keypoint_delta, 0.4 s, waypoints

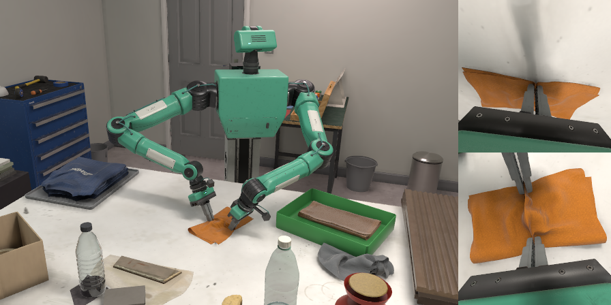R -63 870 1547, 36 90 -26, -61 1 -79, 3. L 28 869 1479, -37 89 27, -60 -1 -80, 4. Base. Camera 1687, 1 35 94, 100 -2 0

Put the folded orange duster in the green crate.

R504348501498501497503501504 L507347501503501505498501498 B500500500
